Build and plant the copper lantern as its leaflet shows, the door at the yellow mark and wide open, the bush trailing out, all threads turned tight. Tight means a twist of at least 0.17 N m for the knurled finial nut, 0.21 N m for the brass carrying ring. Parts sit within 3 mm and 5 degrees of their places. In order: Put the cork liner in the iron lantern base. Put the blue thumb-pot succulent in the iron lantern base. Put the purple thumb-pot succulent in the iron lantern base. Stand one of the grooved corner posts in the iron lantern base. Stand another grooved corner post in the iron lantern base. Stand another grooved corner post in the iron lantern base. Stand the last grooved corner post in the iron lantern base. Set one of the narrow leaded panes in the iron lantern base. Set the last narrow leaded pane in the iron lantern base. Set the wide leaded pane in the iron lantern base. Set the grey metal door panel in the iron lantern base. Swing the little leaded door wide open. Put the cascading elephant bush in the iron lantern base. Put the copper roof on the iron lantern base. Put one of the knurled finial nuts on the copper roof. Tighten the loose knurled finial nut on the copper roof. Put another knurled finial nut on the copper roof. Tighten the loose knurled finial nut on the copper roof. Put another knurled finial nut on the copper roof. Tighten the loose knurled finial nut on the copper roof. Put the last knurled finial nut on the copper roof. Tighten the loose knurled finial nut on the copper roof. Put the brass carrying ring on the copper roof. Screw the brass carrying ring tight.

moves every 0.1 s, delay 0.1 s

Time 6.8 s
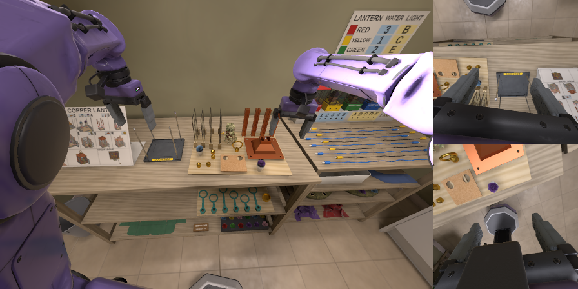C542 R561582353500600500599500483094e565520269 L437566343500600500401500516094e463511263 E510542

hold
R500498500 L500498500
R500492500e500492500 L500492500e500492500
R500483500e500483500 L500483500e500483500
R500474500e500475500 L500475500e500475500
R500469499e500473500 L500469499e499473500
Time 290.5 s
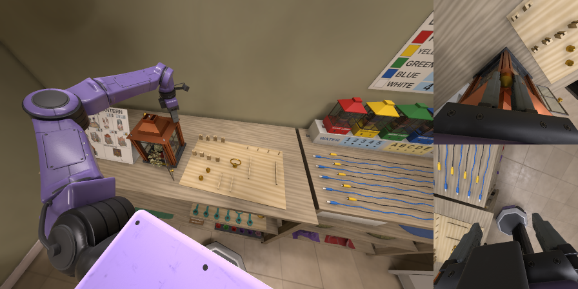C550 R652576271500600500533500406094e588509218 L446621391500600500537500407023e406555319 E526550

L500500500500547500500
L500499500500536500500
L500499500500528500500
L500499500500517500500
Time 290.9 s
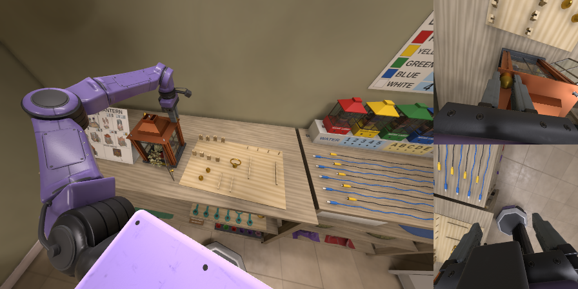C550 R652576271500600500533500406094e588509218 L446621391500600500483500401023e406554319 E526550

hold
hold
hold
L500499500501502500522
hold
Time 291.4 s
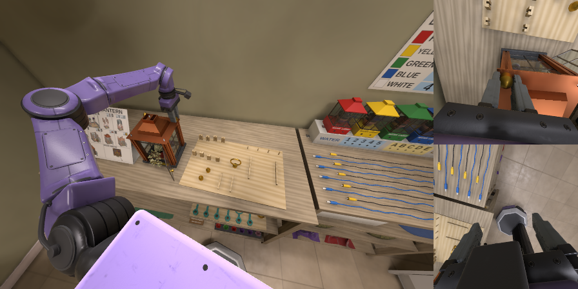C550 R652576271500600500533500406094e588509218 L446621391500600500474500404023e406554319 E526550

L500500499
hold
L500500499
L500494500
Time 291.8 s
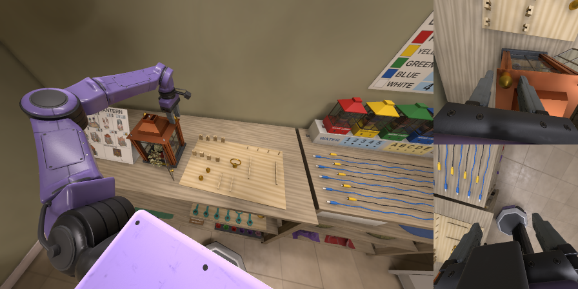C550 R652576271500600500533500406094e588509218 L446621391500600501472501404045e405554318 E526550

L500487500
L500481500
L499478500500499500500
L494479502500495500500
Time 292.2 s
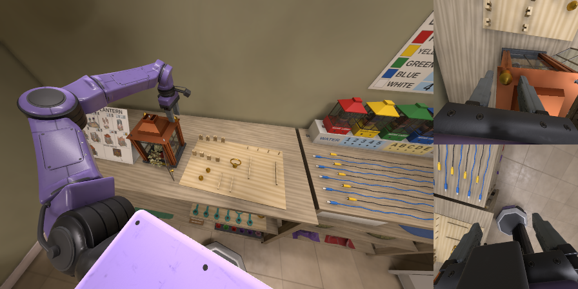C550 R652576271500600500533500406094e588509218 L446617391500600501472501404045e406553318 E526550

L487481505499489500500
L478482510499476500500
L471482513500465500500
L467484513500457500500
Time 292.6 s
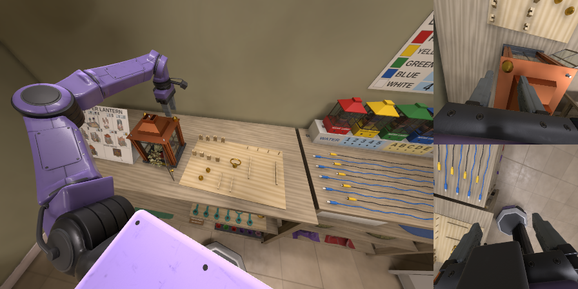C550 R652576271500600500533500406094e588509218 L442610393500600500485500401045e406551317 E526550

L466488512500454500500
L467494509500453500500
L467499507500452501500
L466504506500451501500
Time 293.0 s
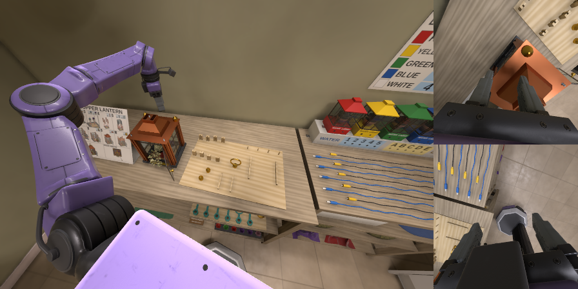C550 R652576271500600500533500406094e588509218 L430605397500600500539500408045e406550317 E526550

L464508504500449501500
L463510502500452500500
L463511500500457500500
L467510499500467500500
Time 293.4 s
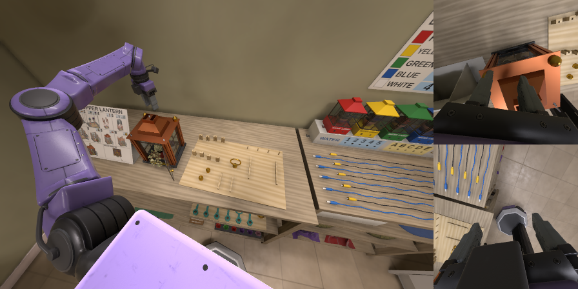C550 R652576271500600500533500406094e588509218 L418607399500600500585500447045e403553316 E526550

L472509499500476500500
L482508499500487501500
L491507500500494501500
L497505500
